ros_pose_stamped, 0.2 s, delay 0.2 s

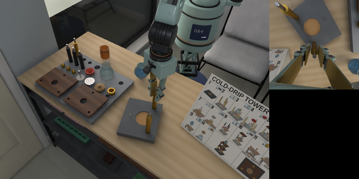R 765 -289 960, 0 0 -100, -78 -62 0, 29. Base. Camera 1480 -336 1774, -67 -5 -74, -8 100 1
pose: {position: {x: 0.7655, y: -0.2890, z: 0.9600}, orientation: {x: 0.901, y: -0.434, z: 0.000, w: 0.002}}
gripper: {position: 0.0288}
base: {forward: 0.0000, left: 0.0000, turn_left: 0.000}

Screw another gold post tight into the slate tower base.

pose: {position: {x: 0.7653, y: -0.2890, z: 0.9601}, orientation: {x: 0.901, y: -0.434, z: 0.000, w: 0.002}}
gripper: {position: 0.0000}
base: {forward: 0.0001, left: 0.0001, turn_left: 0.000}
